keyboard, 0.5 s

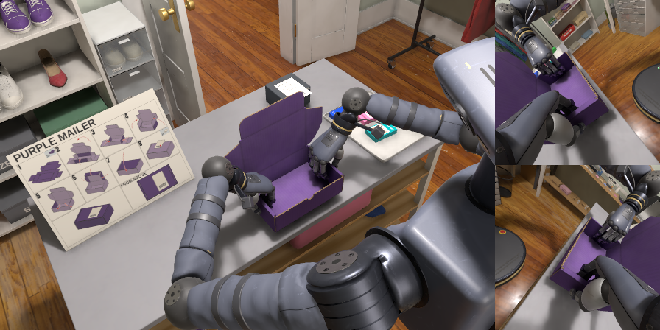R 155 923 819, 6 100 4, -83 7 -55, 4, tips 16 39 123, 21 58 124, 5 58 125, -12 58 122, -28 57 109. L -41 923 702, -4 100 -3, -85 -5 -53, 4, tips 16 -40 122, 22 -59 125, 3 -59 125, -12 -59 120, -28 -58 108. Base. Camera 988, -6 73 68, 100 8 0

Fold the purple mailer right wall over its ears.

R> x4 little 0 -1 0 L> x3 B 32 0 0.1
